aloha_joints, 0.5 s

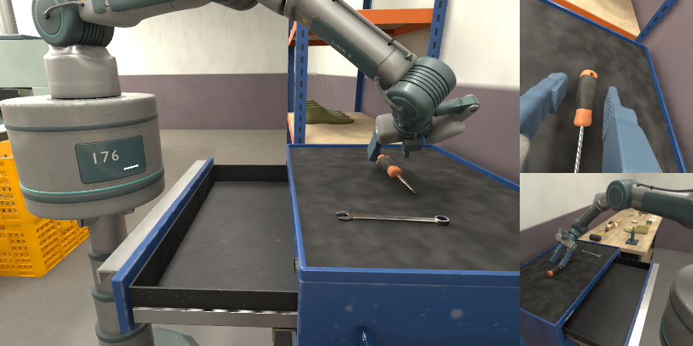R joints -25 78 49 60 71 44, 601 493 1020, -37 73 -58, 80 56 20, 55. Torso joints 385. Camera 906 -214 1194, -71 63 -31, 67 74 -1
[-0.441, 1.353, 0.863, 1.045, 1.235, 0.760, 0.61, 0.385]

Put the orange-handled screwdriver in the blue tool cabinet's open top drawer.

[-0.477, 1.418, 0.843, 1.087, 1.174, 0.741, 0.45, 0.385]
